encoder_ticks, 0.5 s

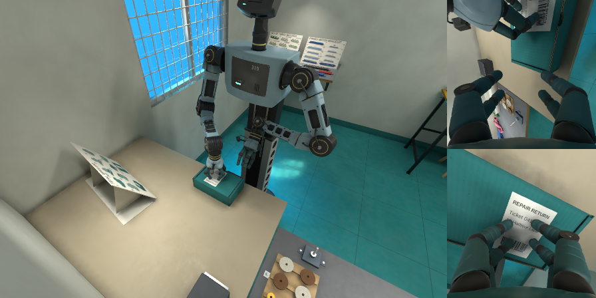R joints 18 4 -52 86 16 -93 111, 370 2 887, 1 0 -100, 50 -86 1, 27, tips 19 -20 131, 19 23 131, -19 21 131, -19 -22 131. L joints 15 43 -92 133 -31 -96 97, 280 118 971, 70 9 -71, -70 -9 -71, 59, tips 18 38 131, 19 -38 131, -19 -37 131, -19 38 131. Torso joints 882. Base. Camera 900 485 1711, -58 -47 -67, -63 78 0
2256,2092,1451,3022,2232,984,3316,27,19,-20,131,19,23,131,-19,21,131,-19,-22,131,2217,2533,1002,3557,1695,954,3148,59,18,38,131,19,-38,131,-19,-37,131,-19,38,131,882,0,0,2048

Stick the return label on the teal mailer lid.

2226,2110,1444,3087,2224,955,3333,20,19,-17,130,19,17,130,-19,14,129,-19,-14,129,2217,2532,1001,3557,1693,953,3148,59,18,38,131,19,-38,131,-19,-38,131,-19,38,131,881,0,0,2048
